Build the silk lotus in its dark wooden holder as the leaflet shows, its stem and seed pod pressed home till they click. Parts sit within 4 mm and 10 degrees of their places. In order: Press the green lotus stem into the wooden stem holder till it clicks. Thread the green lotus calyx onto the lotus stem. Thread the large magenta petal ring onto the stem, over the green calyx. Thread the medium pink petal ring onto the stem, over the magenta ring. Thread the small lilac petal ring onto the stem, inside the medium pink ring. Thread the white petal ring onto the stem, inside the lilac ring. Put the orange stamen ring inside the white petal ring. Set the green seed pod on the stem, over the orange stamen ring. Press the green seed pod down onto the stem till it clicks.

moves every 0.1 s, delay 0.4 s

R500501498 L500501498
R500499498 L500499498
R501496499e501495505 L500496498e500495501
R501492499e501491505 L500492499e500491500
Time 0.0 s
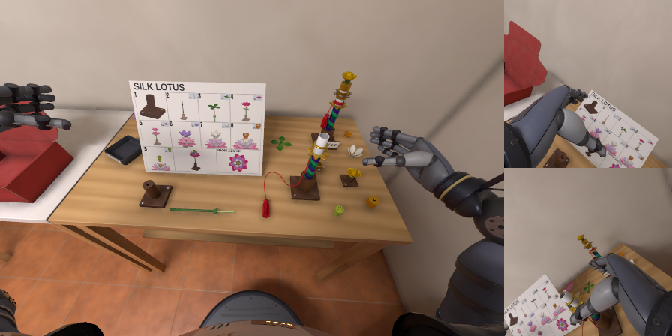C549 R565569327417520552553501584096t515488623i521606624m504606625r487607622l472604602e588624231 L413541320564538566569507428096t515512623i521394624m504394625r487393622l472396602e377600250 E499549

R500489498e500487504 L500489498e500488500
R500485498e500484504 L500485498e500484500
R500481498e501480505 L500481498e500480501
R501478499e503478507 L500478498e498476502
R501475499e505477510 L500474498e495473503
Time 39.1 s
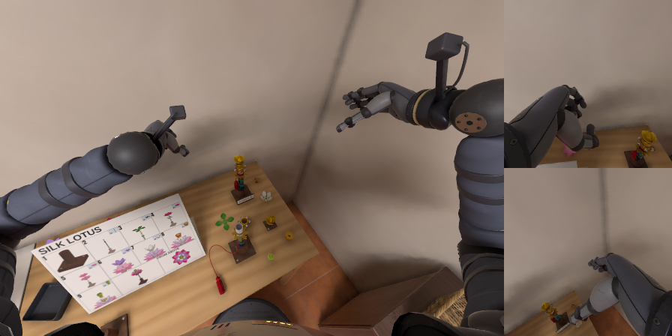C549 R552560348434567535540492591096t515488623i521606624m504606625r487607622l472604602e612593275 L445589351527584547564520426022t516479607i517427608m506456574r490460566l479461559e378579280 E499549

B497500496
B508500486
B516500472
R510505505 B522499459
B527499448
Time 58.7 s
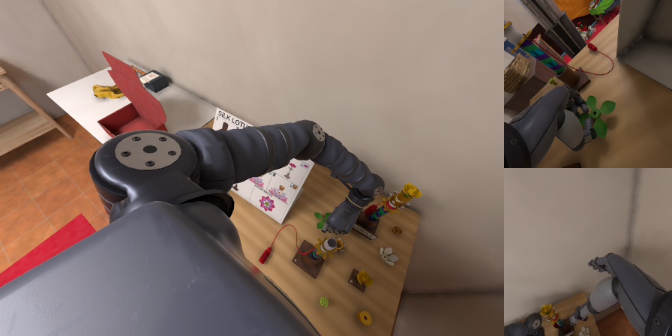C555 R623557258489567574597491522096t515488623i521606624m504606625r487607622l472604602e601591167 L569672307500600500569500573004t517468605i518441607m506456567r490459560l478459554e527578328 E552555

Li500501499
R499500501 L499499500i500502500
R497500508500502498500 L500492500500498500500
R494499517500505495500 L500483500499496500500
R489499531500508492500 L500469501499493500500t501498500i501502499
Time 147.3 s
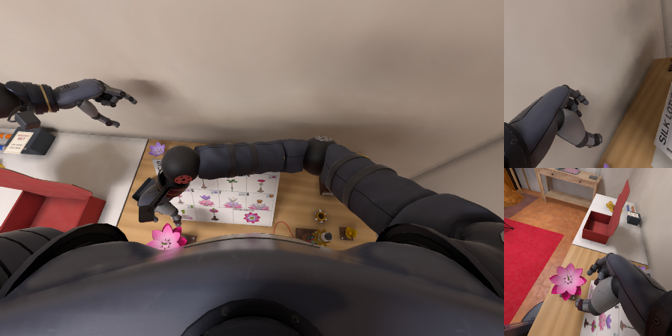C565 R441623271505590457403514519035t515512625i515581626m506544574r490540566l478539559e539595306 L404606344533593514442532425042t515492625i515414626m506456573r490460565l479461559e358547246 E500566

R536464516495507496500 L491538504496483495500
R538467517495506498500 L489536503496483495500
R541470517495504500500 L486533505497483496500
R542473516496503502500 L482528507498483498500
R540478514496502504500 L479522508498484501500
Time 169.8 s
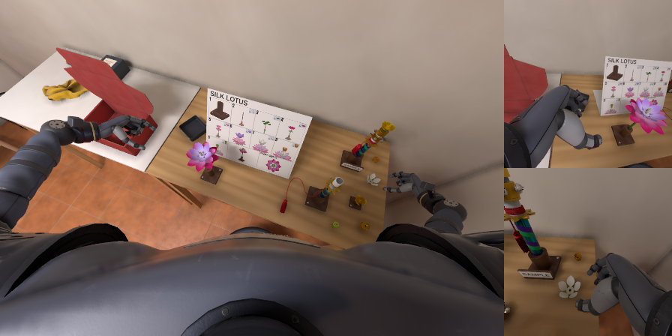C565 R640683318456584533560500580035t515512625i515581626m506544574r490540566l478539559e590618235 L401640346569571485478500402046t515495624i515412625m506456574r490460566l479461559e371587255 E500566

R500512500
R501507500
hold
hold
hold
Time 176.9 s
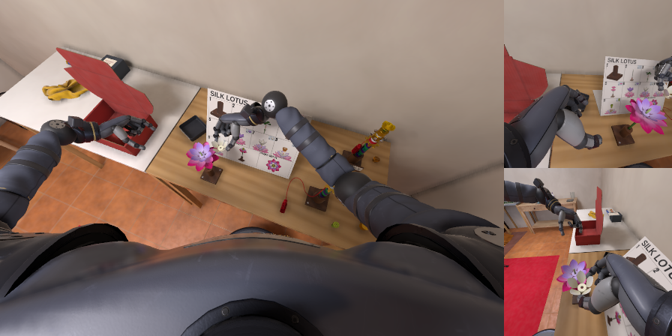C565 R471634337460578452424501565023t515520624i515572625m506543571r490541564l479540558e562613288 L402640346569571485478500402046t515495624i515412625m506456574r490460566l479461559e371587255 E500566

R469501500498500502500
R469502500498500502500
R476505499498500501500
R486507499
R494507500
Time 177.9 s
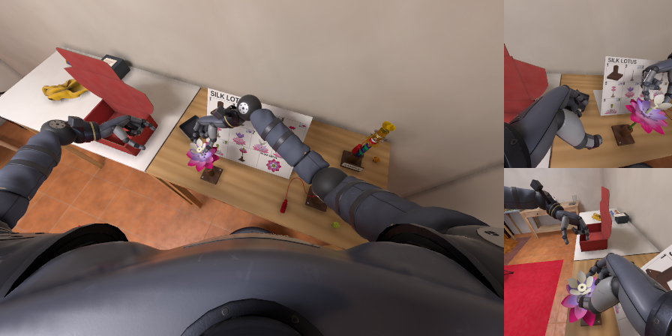C565 R452638336457574449424501565023t515520624i515572625m506543571r490541564l479540558e548612290 L402641346569571485478500402046t515495624i515412625m506456574r490460566l479461559e371587255 E500566

R500500499
R500501499
R500502499499500500500
R500503500e503497504
R500505500e506496505
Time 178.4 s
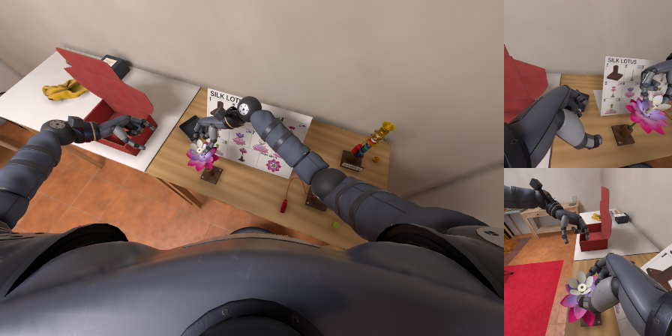C565 R452638336456574449424500565023t515520624i515572625m506543571r490541564l479540558e547612290 L402640346569571485478500402046t515495624i515412625m506456574r490460566l479461559e371587255 E500566

R500506500e505498504
R500505500e502499502
R501502500
hold
hold
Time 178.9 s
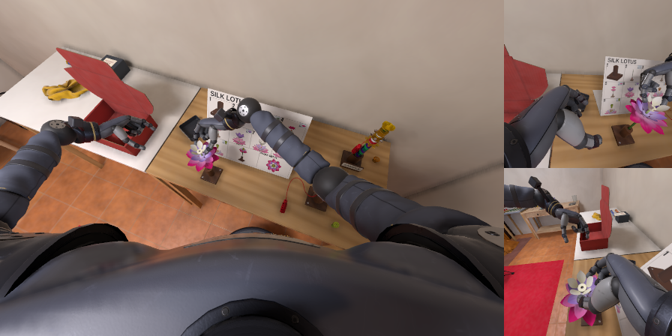C565 R452640336456573448424501565023t515520624i515572625m506543571r490541564l479540558e549611291 L402641346569571485478500402046t515495624i515412625m506456574r490460566l479461559e371587255 E500566

hold
R500503500
R500506500
R500506499
R500505499
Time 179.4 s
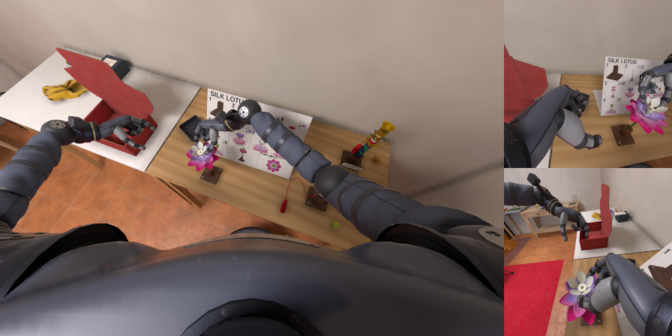C565 R452641336456573448424500565023t515520624i515572625m506543571r490541564l479540558e549611291 L402641346569571485478500402046t515495624i515412625m506456574r490460566l479461559e371587255 E500566

R500503500
hold
hold
hold
Rt500499500i500501500m500500501
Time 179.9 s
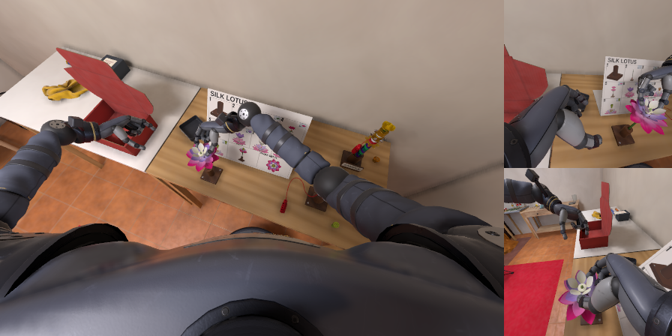C565 R452644336456573448424501565023t515520624i515572625m506543571r490541564l479540558e549611291 L402641346569571485478500402046t515495624i515412625m506456574r490460566l479461559e371587255 E500566

Rt500497500i500504500m500500502r500500501l500499501
Rt500495500i500506500m500500502r500500502l500500501
Rm500500502l500500501
hold
Ri500502501l501500501
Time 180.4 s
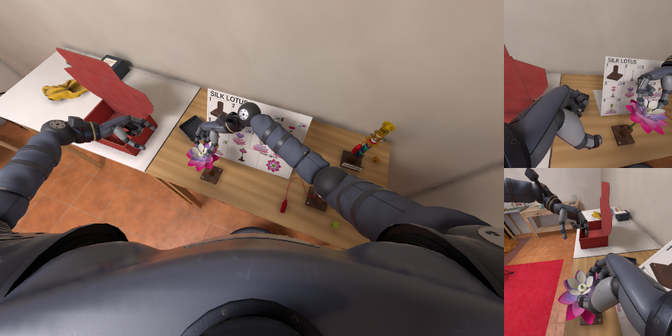C565 R452644336456573448424500565024t515519624i515573625m506543572r490541564l479540558e549611291 L402641346569571485478500402046t515495624i515412625m506456574r490460566l479461559e371587255 E500566

hold
R500499500t500498501
R500496500
R501492500
R501486500t500501500i500499500
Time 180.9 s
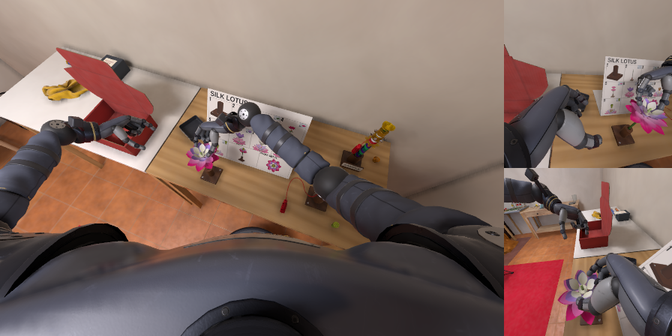C565 R452644336456573448424500565031t515515624i515579625m506543574r490540566l479539559e549611291 L402641346569571485478500402046t515495624i515412625m506456574r490460566l479461559e371587255 E500566

R502481502
R507478509
R512477515
R513481515
R510487511
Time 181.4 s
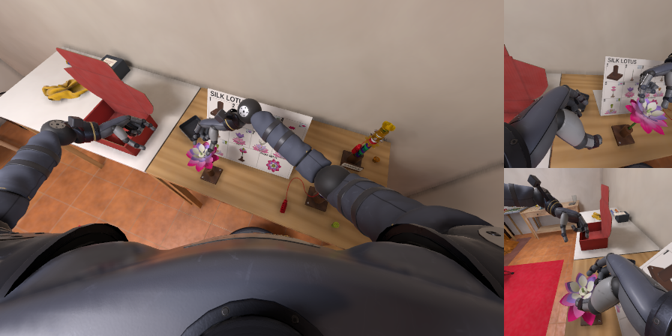C565 R452639336456573448424500565032t515514625i515579626m506543574r490541566l479539560e549611291 L402641346569571485478500402046t515495624i515412625m506456574r490460566l479461559e371587255 E500566

R506493505
hold
hold
hold
R507497498499502500500t500504500i500497500
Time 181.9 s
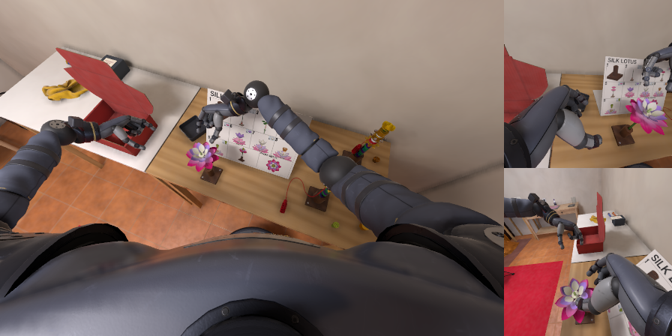C565 R457630343456573448424501565032t515514625i515579626m506543574r490541566l479539560e552607296 L402641346569571485478500402046t515495624i515412625m506456574r490460566l479461559e371587255 E500566

R516494496499504499500t500511498i501488498m500500499r500500499l500500499
R530490492499507498500t500503500i500497500m499500500r500499500l500499500
R542485488498509497500i500501500m500500501e543504488
R548483487498510497500m500500501e549501487
R550482486497510497500t500499500
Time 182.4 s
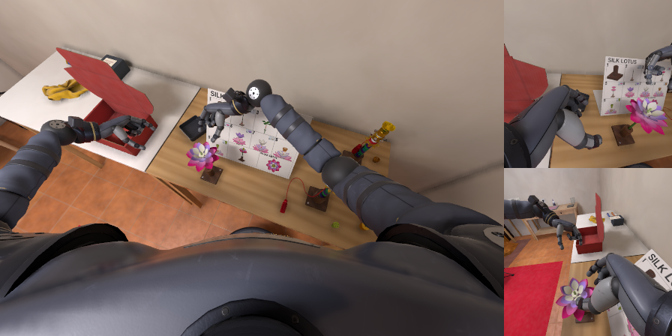C565 R460629342455573448425501566028t515517625i515577626m506543574r490541566l479539560e554607296 L402641346569571485478500402046t515495624i515412625m506456574r490460566l479461559e371587255 E500566

R550482486497511497500r500501500l500501500
R549482486497511496500
R549482486497511496500
R550481487497511497500
R550481487497510497500
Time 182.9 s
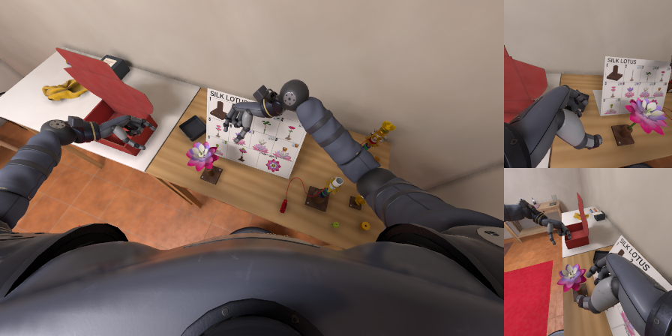C565 R483620336450574455439507579026t515519625i515575625m506543575r490540566l479538560e576609289 L402640346569571485478500402046t515495624i515412625m506456574r490460566l479461559e371587255 E500566

R550482486497510497500
R550482486497511497500
R549482487497511497500
R549481487498511496500
R550481487498511496500e535469466
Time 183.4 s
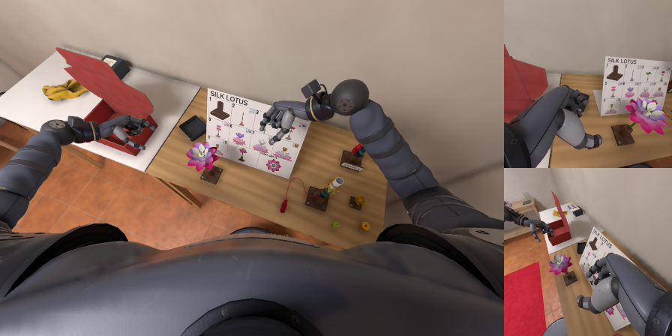C565 R511610329446576463458514590026t515519624i515575625m506543575r490541566l479539560e599604276 L402640346569571485478500402046t515495624i515412625m506456574r490460566l479461559e371587255 E500566

R550482487497510497500e532466463
R550484487497510497500e529462460
R548488488498511497500e520469458
R546493490498510498500e507488460
R545500493498510499500e496508464
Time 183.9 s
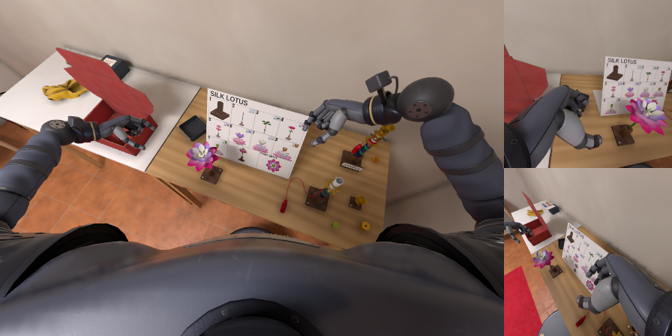C565 R538600321444578472480520596026t515519624i515575625m506543575r490541566l479539560e620590259 L402641346569571485478500402046t515495624i515412625m506456574r490460566l479461559e371587255 E500566

R545508496499510499500e488519468
R544516499499510499500
R542523501499510500500
R541530503500510500500
R540535504501510500500
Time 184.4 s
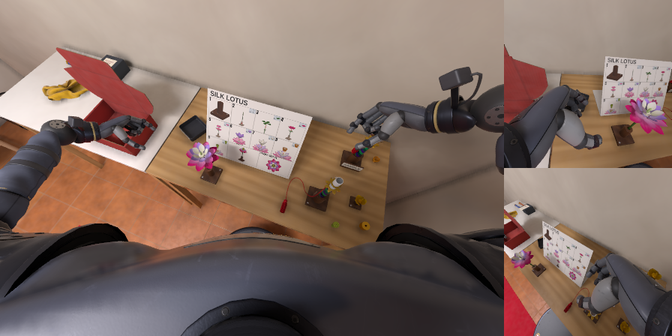C565 R564596316442579481500524597026t515518624i515575625m506543575r490541566l479539560e628580237 L402640346569571485478500402046t515495624i515412625m506456574r490460566l479461559e371587255 E500566

R538537505501510500500
R537538506501509501500
R537539506501509501500
R538539506501510500500
R537539507502511499500
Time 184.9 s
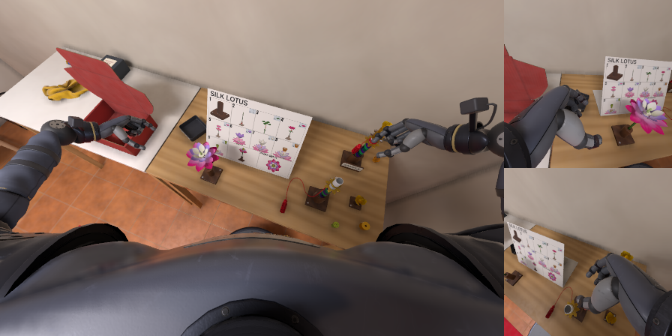C565 R587611318439579492519524595026t515518624i515575625m506543575r490541566l479539560e619591223 L402641346569571485478500402046t515495624i515412625m506456574r490460566l479461559e371587255 E500566

R536538508503512499500
R535538509503512499500
R535538511503513498500
R534538512503515497500
R534538513504516497500
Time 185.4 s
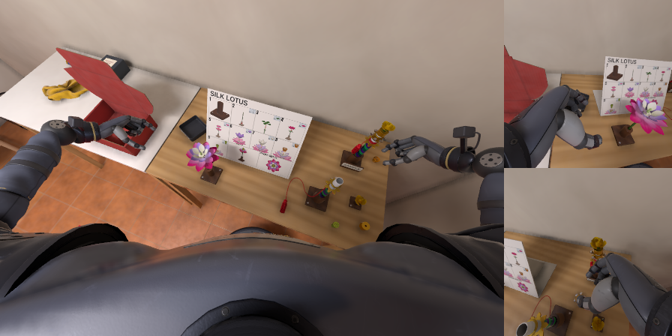C565 R607633322438578506536522591026t515519624i515575625m506543575r490541566l479539560e612598219 L402641346569571485478500402046t515495624i515412625m506456574r490460566l479461559e371587255 E500566

R533538514505516496500
R532538514505516496500
R532538515505517496500
R532538515505517495500
R532537515505517495500
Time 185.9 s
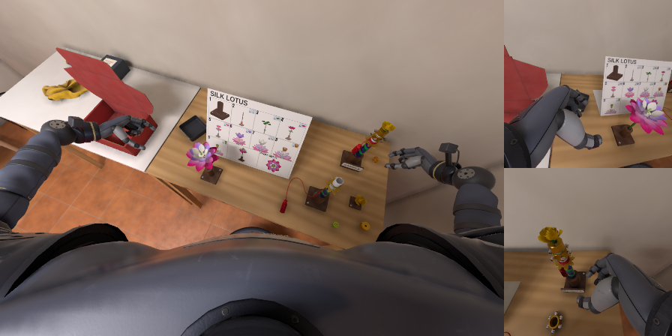C565 R627654329445579527560515579026t515519624i515575625m506543575r490541566l479539560e606606224 L402641346569571485478500402046t515495624i515412625m506456574r490460566l479461559e371587255 E500566

R529534514504516496500
R521525511503512497500
R514515508502507498500
R507507504501504499500
hold
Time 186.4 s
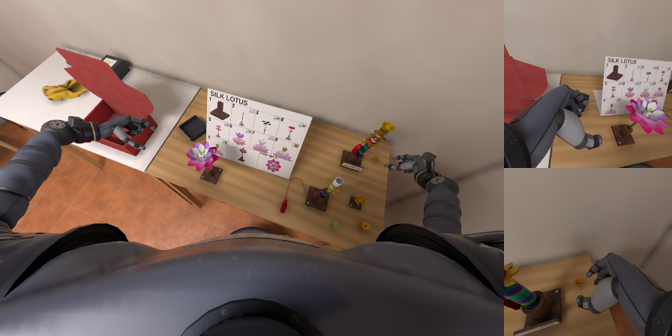C565 R646675338463579548582503558026t515519624i515575625m506543575r490541566l479539560e599614237 L402641346569571485478500402046t515495624i515412625m506456574r490460566l479461559e371587255 E500566

hold
hold
R499503503
R497506507
R493511513 L500500500
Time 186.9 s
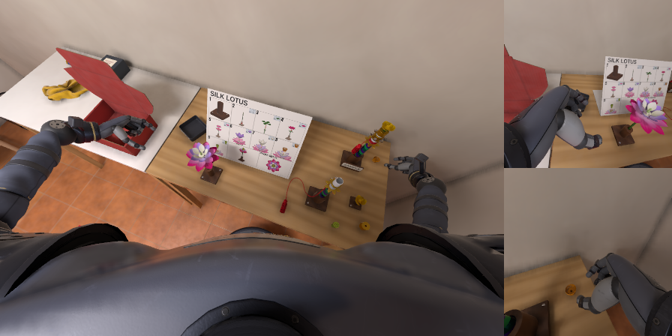C565 R651681341469579553587500550026t515519624i515575625m506543575r490541566l479539560e597615246 L402641346569571485478500402046t515495624i515412625m506456574r490460566l479461559e371587255 E500566

R490516518500500499500
R489519518
R491519516
R495516510
R499511503
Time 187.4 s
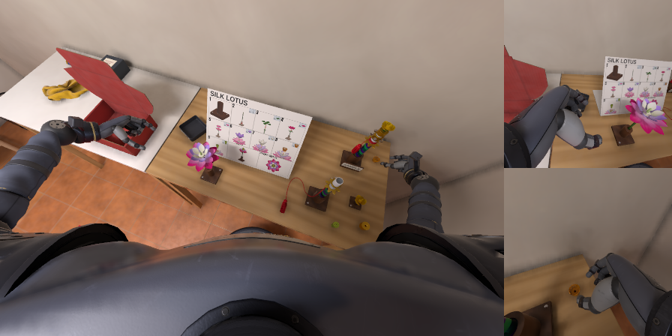C565 R648685345469579553587500549026t515519624i515575625m506543575r490541566l479539560e596615250 L402640346569571485478500402046t515495624i515412625m506456574r490460566l479461559e371587255 E500566

R501506500
hold
hold
hold
Rt500505500i500495500
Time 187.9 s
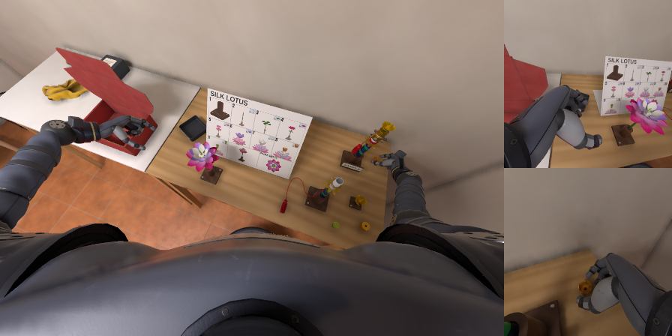C565 R645693350470579553587500549026t515519624i515575625m506543575r490541566l479539560e593614263 L402641346569571485478500402046t515495624i515412625m506456574r490460566l479461559e371587254 E500566

hold
Rt500505500i500495500
Rt500505500i500495500
Rt500504500i500495500
Rt500505500i500495500
Rt500505500i500495500
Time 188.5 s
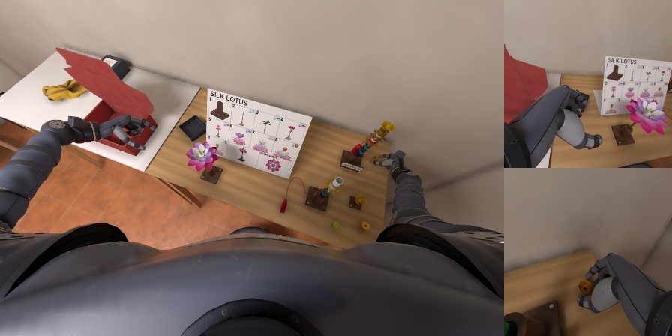C565 R646694350470579553587500549020t515522625i515571626m506543575r490541566l479539560e593614264 L402641346569571485478500402046t515495624i515412625m506456574r490460566l479461559e371587255 E500566

Rt500501499i500498499m500500499
R500499500r500500499l500500499
R499497500m500500498
R500494499t500501500r500500499
R501490499r500500499
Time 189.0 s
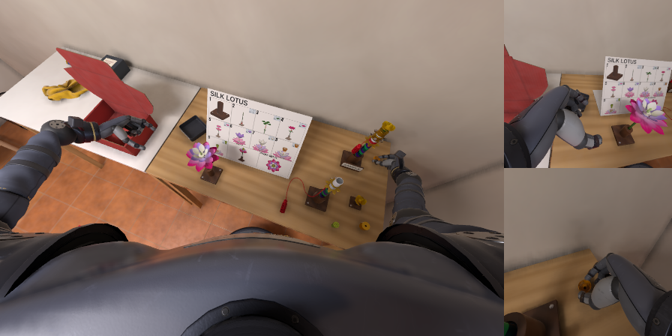C565 R646694350470579553587500549013t515527625i515566626m506543575r490541566l479539560e593614264 L402641346569571485478500402046t515495624i515412625m506456574r490460566l479461559e371587255 E500566

R500485500l501500499
R499480500
R499480500
R499485500
R500491500e503499493
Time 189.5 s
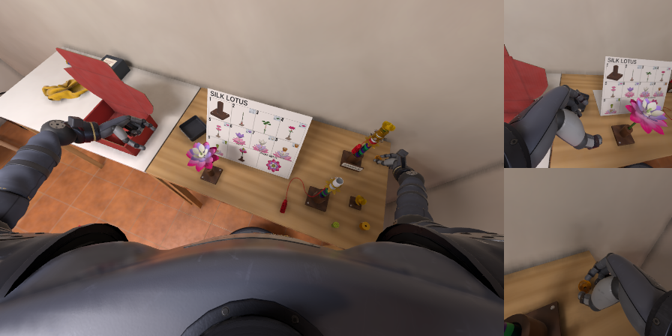C565 R646690350470579553587500549013t515526624i516565625m506543573r490541565l478539559e594614260 L402641346569571485478500402046t515495624i515412625m506456574r490460566l479461559e371587255 E500566

hold
hold
hold
hold
R498493497500498500500
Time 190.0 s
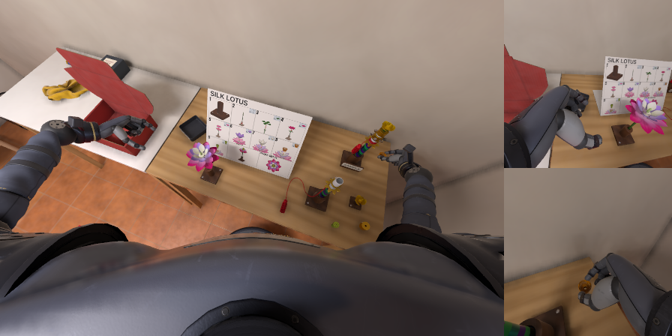C565 R646682350470579553587500549013t515526624i516565625m506543573r490540565l479539558e595615253 L402641346569571485478500402046t515495624i515412625m506456574r490460566l479461559e371587255 E500566

R495484494499495499500i499500500
R491471489497491499500
R487460485495488499500
R486454482495486498500t500502500i500499500
R485452481495486498500
R483452482495485499500
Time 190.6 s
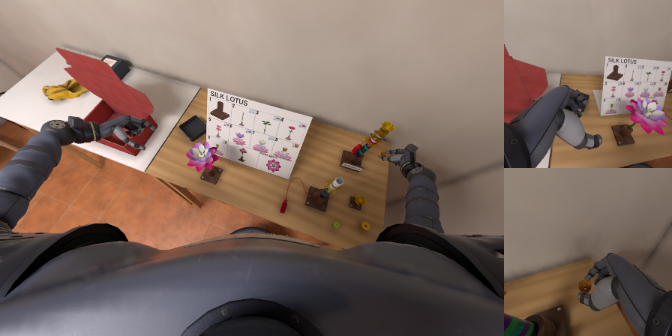C565 R644679349469580552585499552013t515526624i515566625m506543573r490540565l479539558e596615249 L402641346569571485478500402046t515495624i515412625m506456574r490460566l479461559e371587254 E500566

R484452482495485499500
R483453483495485499500
R481454484495485499500
R478459485496486499500
R474466488496486499500
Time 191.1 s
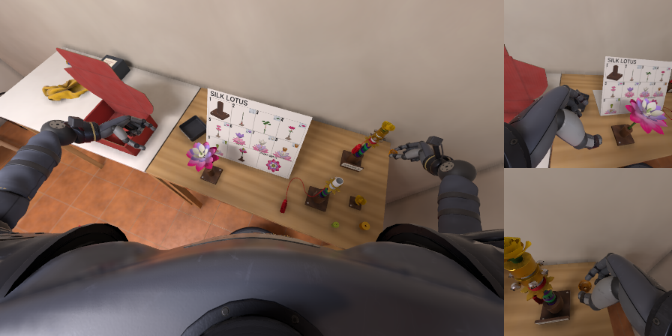C565 R636655339461585535570502572013t515527625i515566625m506543572r490540565l479539558e605609232 L402641346569571485478500402046t515495624i515412625m506456574r490460566l479461559e371587255 E500566

R469473491497487500500
R465478494498488501500
R460486497499489501500
R455492499499490501500
R451498501500491502500
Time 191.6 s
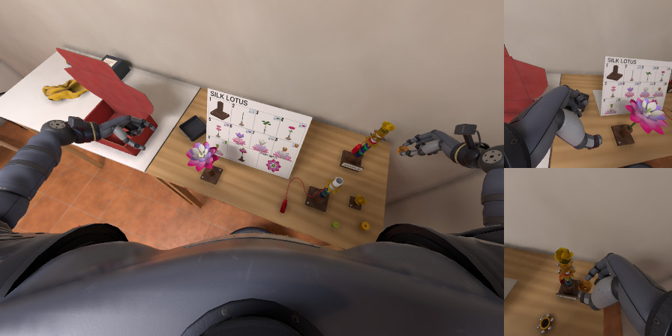C565 R625632330457589517549507587013t515527625i515566625m506543572r490540565l479539558e614597223 L402641346569571485478500402046t515495624i515412625m506456574r490460566l479461559e371587255 E500566

R448501503501492502500
R447503504500492502500
R447503505500492503500
R447504505501492503500
R447504504501492502500
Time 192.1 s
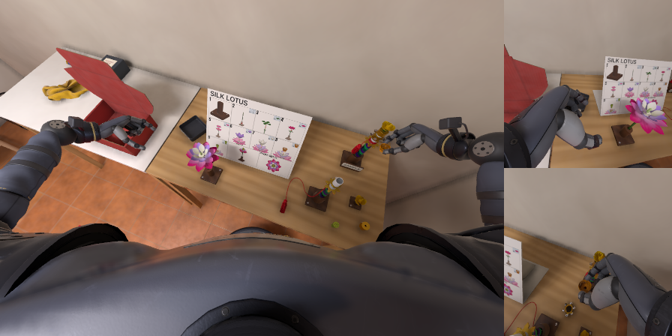C565 R601625328454588506530509595013t515527625i515566625m506543572r490540565l479539558e615596223 L402641346569571485478500402046t515495624i515412625m506456574r490460566l479461559e371587255 E500566

R447504504501492502500
R447504504501492502500
R447504504501492502500
R447504504501492502500
R447504504501492502500
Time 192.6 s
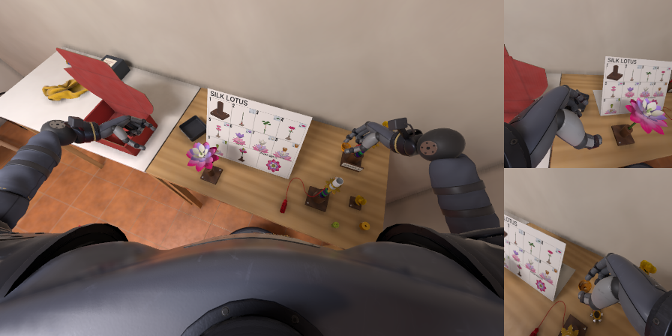C565 R571627330450587499515510598013t515527625i515566625m506543572r490540565l479539558e612602230 L402641346569571485478500402046t515495624i515412625m506456574r490460566l479461559e371587255 E500566

R447503504501492502500
R447503504500492502500
R447504504500492502500
R446504504501492502500
R446504504501492502500
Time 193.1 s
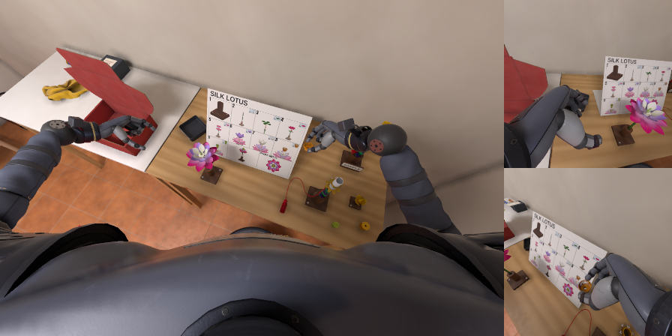C565 R541629332448585493499508600013t515527625i515566625m506543572r490540565l479539558e603611243 L402641346569571485478500402046t515495624i515412625m506456574r490460566l479461559e371587255 E500566

R447504504501492502500
R447504504501492502500
R447503504501492502500
R447503504501492502500
R447503504501492502500e469500523
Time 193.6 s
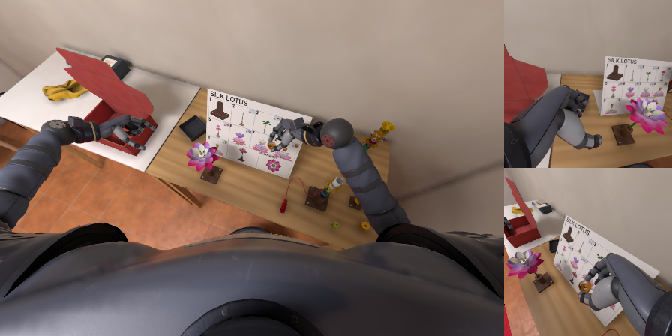C565 R511631334447583485483507598013t515527625i515566625m506543572r490540565l479539558e586619257 L402641346569571485478500402046t515495624i515412625m506456574r490460566l479461559e371587255 E500566

R447504504501492502500e480493531
R449504504501493503500e488486538
R454504504501493502500e486485534
R466502503500495502500e483491521
R479501502500497501500
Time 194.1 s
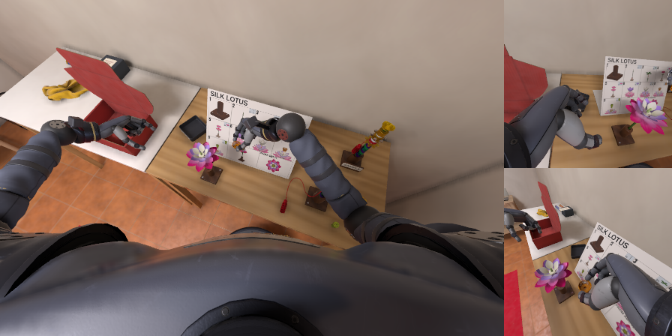C565 R481633336447582477467505594013t515527625i515566625m506543572r490540565l479539558e568622269 L402641346569571485478500402046t515495624i515412625m506456574r490460566l479461559e371587255 E500566

R490501500
hold
hold
hold
hold
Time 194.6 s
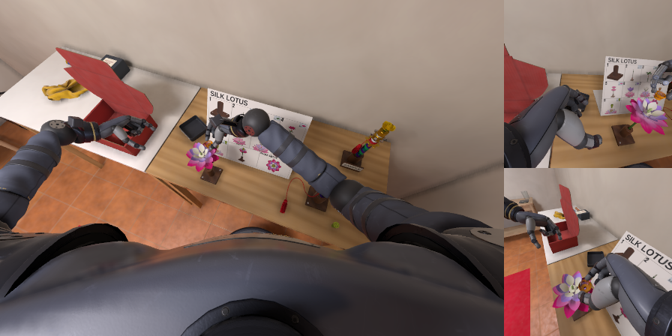C565 R459635337448580472456503590013t515527625i515566625m506543572r490540565l479539558e559616283 L402641346569571485478500402046t515495624i515412625m506456574r490460566l479461559e371587254 E500566

hold
R496499498
R491499496
R485501494500500499500
R482502493500500498500
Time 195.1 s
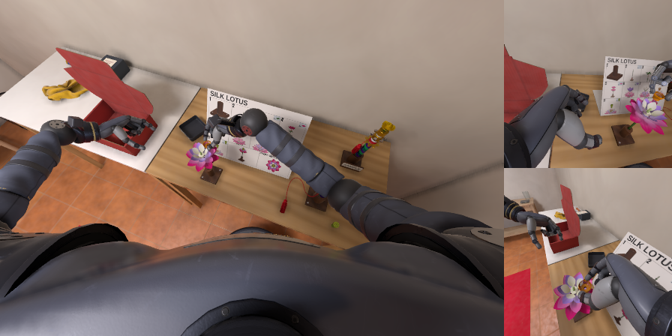C565 R458635337447580472456503590013t515527625i515566625m506543572r490540565l479539558e558616284 L402640346569571485478500402046t515495624i515412625m506456574r490460566l479461559e371587255 E500566

R485504494
R492507497499500499500
R498507499
R500504500
R501502500
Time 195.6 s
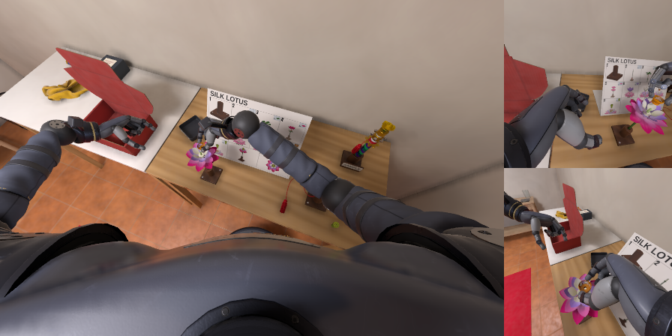C565 R452635335449581472456504590013t515527625i515566625m506543572r490540565l479539558e554616284 L402640346569571485478500402046t515495624i515412625m506456574r490460566l479461559e371587255 E500566

hold
hold
R500500500501500500500
R500501500501500499500
R500502499
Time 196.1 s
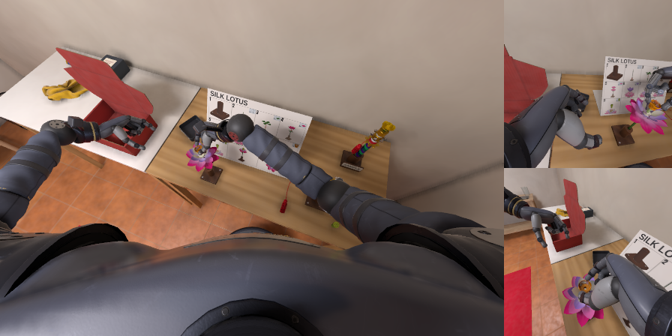C565 R450638334449581471456505590013t515527625i515566625m506543572r490540565l479539558e552616283 L402640346569571485478500402046t515495624i515412625m506456574r490460566l479461559e371587255 E500566

R500504499501500499500
R500506500
R500506500500500499500
R500504500
R500503500
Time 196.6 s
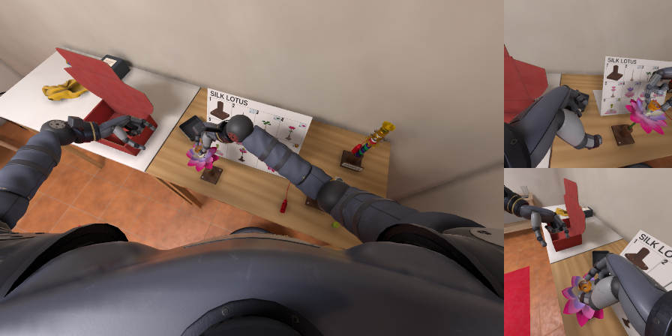C565 R450639334450582472457504590013t515527625i515566625m506543572r490540565l479539558e552617283 L402640346569571485478500402046t515495624i515412625m506456574r490460566l479461559e371587255 E500566

hold
hold
hold
hold
Rt501500500i500499500
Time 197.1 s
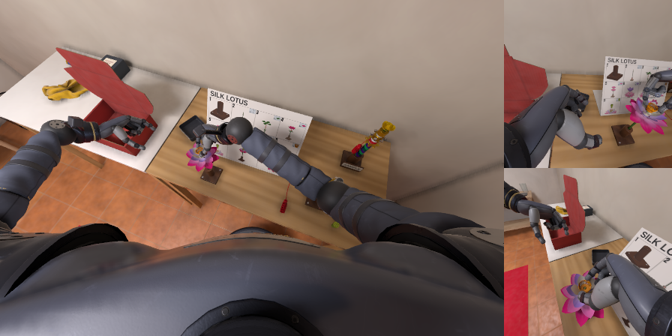C565 R450641334451583472457505590013t515527625i515566625m506543572r490540565l479539558e551617283 L402640346569571485478500402046t515495624i515412625m506456574r490460566l479461559e371587255 E500566

Rt500498500i500502500
Rt500497500i500503500
Ri500503500
Rm500500501r500500501l500500501
hold
Rm500500501
Rm500500501l500500501
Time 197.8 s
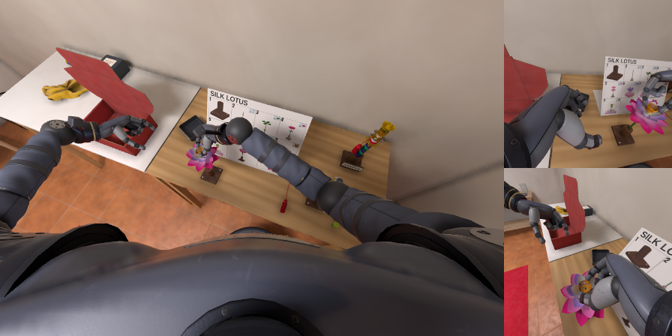C565 R450641334451583472457504590015t515525625i515567625m506543572r490540565l479539558e551617282 L402640346569571485478500402046t515495624i515412625m506456574r490460566l479461559e371587255 E500566

hold
R500497500r500500501
R500494500
R501489500
R502483500
R506479503
R514477507
R518479508
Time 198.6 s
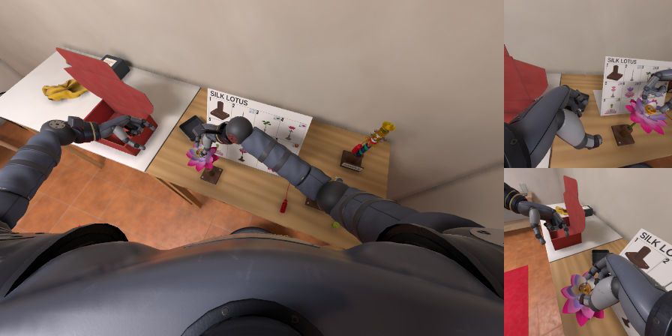C565 R450640334451583472457504590017t515524625i515569625m506543574r490540566l479539560e551617283 L402640346569571485478500402046t515495624i515412625m506456574r490460566l479461559e371587255 E500566

R517484507
R511490505
hold
hold
hold
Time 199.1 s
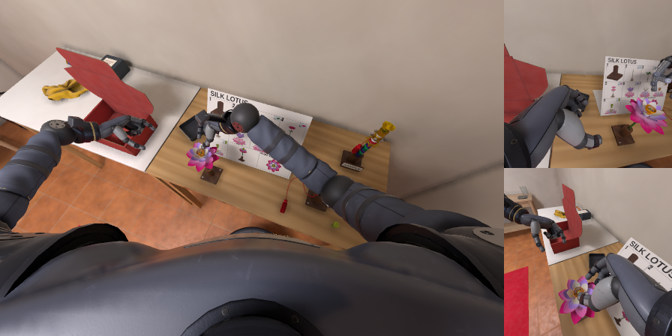C565 R456629337451583473457504590017t515524625i515569625m506543574r490540566l479539560e555615286 L402640346569571485478500402046t515495624i515412625m506456574r490460566l479461559e371587255 E500566

R500500500
R504498499t500495500i500505500
R510494497499500498500
R519487492497500496500e514494506
R530479488496500494500e528486515
